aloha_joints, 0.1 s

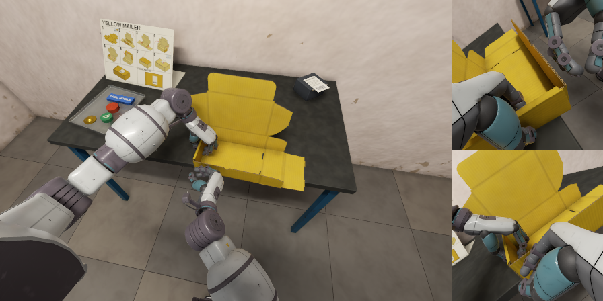R joints 1 5 -48 112 -45 -49 121, 470 196 848, 51 72 -47, 79 -60 -8, 4, tips 22 44 153, 30 70 155, 6 67 154. L joints 38 35 -32 92 66 -86 -64, 606 216 807, 1 18 -98, 3 98 18, 4, tips 23 -47 151, 30 -71 153, 7 -72 151. Torso joints 549. Base. Head 11 54. Camera 125 14 1518, 57 12 -81, 20 -98 0
[0.655, 0.607, -0.551, 1.608, 1.157, -1.498, -1.117, 0.03, 0.023, -0.047, 0.151, 0.030, -0.071, 0.153, 0.007, -0.072, 0.151, 0.026, 0.083, -0.836, 1.957, -0.793, -0.858, 2.118, 0.03, 0.022, 0.044, 0.153, 0.030, 0.070, 0.155, 0.006, 0.067, 0.154, 0.549, 0.000, 0.000, 0.000, 0.200, 0.950]

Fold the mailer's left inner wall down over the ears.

[0.654, 0.604, -0.555, 1.603, 1.151, -1.493, -1.118, 0.00, 0.026, -0.074, 0.140, 0.029, -0.061, 0.150, 0.007, -0.063, 0.148, 0.062, 0.074, -0.828, 1.922, -0.764, -0.853, 2.113, 0.00, 0.022, 0.049, 0.153, 0.030, 0.065, 0.155, 0.006, 0.065, 0.154, 0.549, 0.000, 0.000, 0.000, 0.199, 0.951]
